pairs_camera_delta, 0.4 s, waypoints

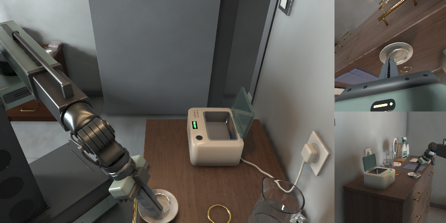R -29 255 708, 51 78 37, 33 -57 75, 4. Camera 1477, 1 -79 -61

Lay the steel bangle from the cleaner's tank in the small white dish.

position x=+1 y=+5 z=+4 rotation rx=+0.8 ry=-1.3 rz=+1.7 grip=-4
